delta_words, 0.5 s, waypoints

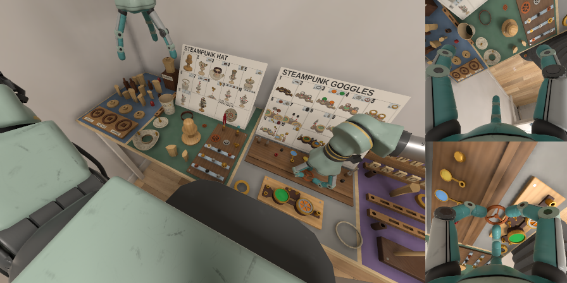R 340 518 231, 0 100 1, -48 0 -88, 36, tips 0 -26 132, 23 13 132, -22 14 132. L -185 200 493, 0 100 0, 90 0 -45, 142, tips 0 82 147, 71 -41 147, -71 -41 147. Base. Head 26 53. Camera 1384, 0 80 59, 100 0 0

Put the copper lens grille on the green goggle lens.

R left 96 near 59 cw 1 close 14t500505498i494497497m506496497 L left 1 down 1 away 1 B500500501
